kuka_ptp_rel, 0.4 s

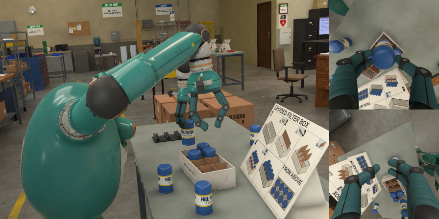R joints 105 101 -65 107 109 -106 -127, 380 -406 320, 11 -6 -99, -93 33 -13, 17, tips 0 -18 145, 12 16 146, -12 16 146. L joints 117 47 -83 101 -69 84 122, 414 35 206, 0 -1 -100, 71 71 -1, 46, tips 0 32 145, 12 -31 147, -12 -32 147. Torso joints 476. Base. Camera 120 -1267 576, 15 96 -23, 98 -17 -7

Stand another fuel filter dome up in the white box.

R: GRIP(17.5)
L: PTP_REL {A1 -2.51, A2 -0.53, A3 -2.49, A4 2.38, A5 -3.57, A6 -4.22, A7 1.61}
L: GRIP(31.4)
